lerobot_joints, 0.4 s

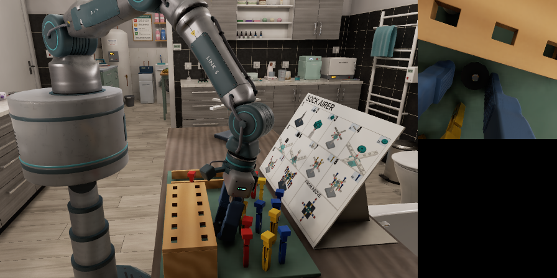R joints 64 71 72 -9 50 -37, 269 -562 25, -19 14 -97, 36 93 6, 44. Torso joints 337. Base. Camera -20 -1060 413, 43 85 -31, 89 -46 -1
{"j1.pos": 64.4, "j2.pos": 70.6, "j3.pos": 71.6, "j4.pos": -8.5, "j5.pos": 49.8, "j6.pos": -37.2, "grip.pos": 49, "t1.pos": 337.5, "forward.pos": 0.0, "left.pos": 0.0, "turn_left.pos": 0.0}

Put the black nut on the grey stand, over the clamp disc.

{"j1.pos": 65.6, "j2.pos": 67.8, "j3.pos": 78.0, "j4.pos": -5.9, "j5.pos": 41.2, "j6.pos": -39.2, "grip.pos": 49, "t1.pos": 337.5, "forward.pos": 0.0, "left.pos": 0.0, "turn_left.pos": 0.0}
